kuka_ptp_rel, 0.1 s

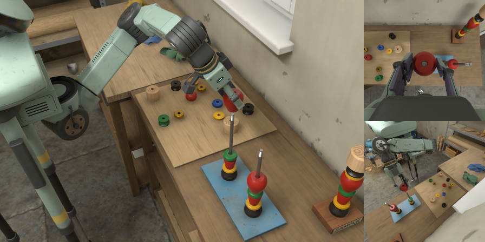R joints -20 119 63 103 85 104 97, 642 -275 351, 50 -4 -86, -8 -100 0, 54. Torso joints 596. Base. Camera 217 -881 953, 30 67 -68, 89 -46 -6

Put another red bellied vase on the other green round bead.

PTP_REL {A1 -0.25, A2 -0.66, A3 0.32, A4 0.81, A5 0.18, A6 -0.57, A7 -0.56}
GRIP(44.8)
